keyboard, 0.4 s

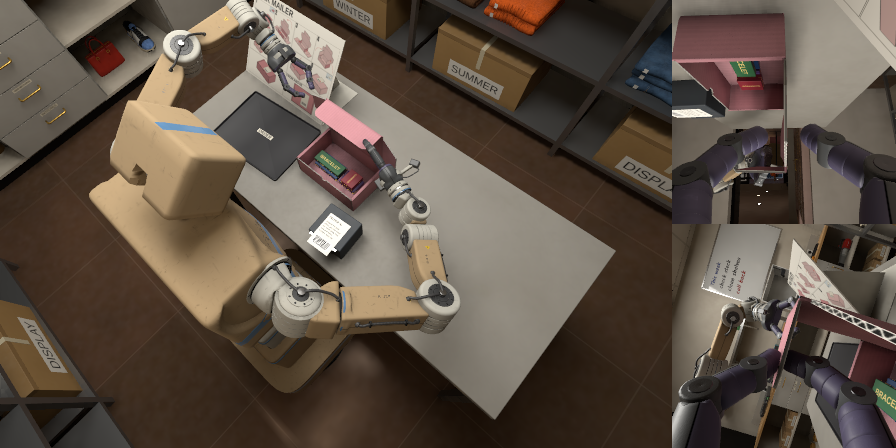R 5 905 635, -49 -8 87, 18 96 19, 0, tips 0 -9 145, 0 5 146. L -179 928 872, 57 61 -55, 68 2 73, 24, tips 0 21 146, 0 -20 147. Base. Camera 1125, -8 91 40, 100 9 0

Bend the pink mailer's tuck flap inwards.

R> d1 f8 w1 i7 l7
